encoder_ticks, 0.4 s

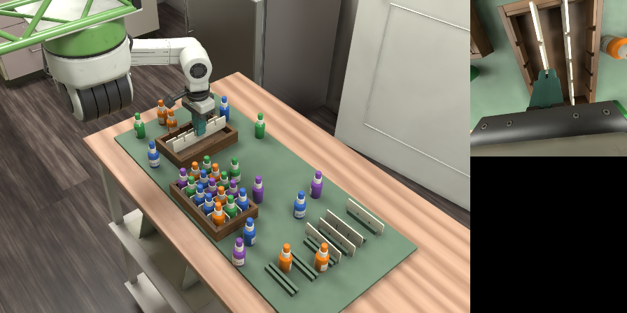R joints -86 72 103 107 -69 -83 -27, 674 188 85, -1 0 -100, -4 100 0, 2. Torso joints 605. Base. Camera 63 -747 992, 46 58 -67, 78 -62 0
1069,2872,3225,3264,1262,1101,1745,2,605,0,0,2048

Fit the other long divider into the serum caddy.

1070,2850,3244,3242,1286,1119,1755,0,605,0,0,2048
